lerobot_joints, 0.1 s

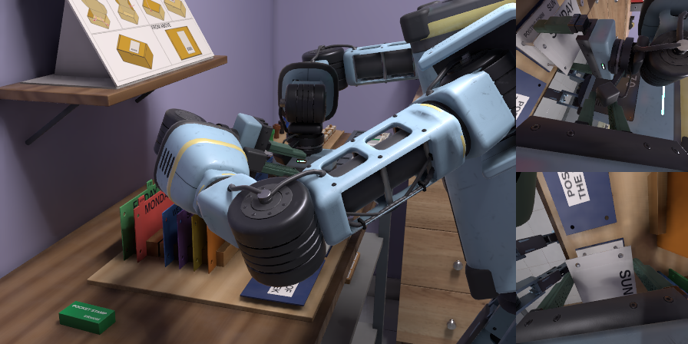R joints 99 8 -94 109 80 -88 12, 335 40 931, 0 0 -100, 100 0 0, 104. L joints 74 46 -59 103 140 -92 2, 331 128 1054, -70 -64 -32, -32 -12 94, 22. Torso joints 468. Base. Camera 73 1080 1357, 31 -90 -31, -95 -32 0
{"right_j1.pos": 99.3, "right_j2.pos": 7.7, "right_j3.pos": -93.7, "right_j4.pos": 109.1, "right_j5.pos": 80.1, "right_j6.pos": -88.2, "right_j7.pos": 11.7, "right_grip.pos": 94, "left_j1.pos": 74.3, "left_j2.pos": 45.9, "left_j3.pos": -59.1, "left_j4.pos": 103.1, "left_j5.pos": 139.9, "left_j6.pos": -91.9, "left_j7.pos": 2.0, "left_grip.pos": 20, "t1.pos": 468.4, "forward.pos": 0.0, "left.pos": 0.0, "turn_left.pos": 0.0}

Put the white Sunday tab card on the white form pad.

{"right_j1.pos": 99.0, "right_j2.pos": 7.6, "right_j3.pos": -94.1, "right_j4.pos": 109.1, "right_j5.pos": 79.5, "right_j6.pos": -88.0, "right_j7.pos": 11.9, "right_grip.pos": 85, "left_j1.pos": 74.3, "left_j2.pos": 45.9, "left_j3.pos": -59.1, "left_j4.pos": 103.1, "left_j5.pos": 139.9, "left_j6.pos": -91.8, "left_j7.pos": 2.1, "left_grip.pos": 20, "t1.pos": 468.3, "forward.pos": 0.0, "left.pos": 0.0, "turn_left.pos": 0.0}
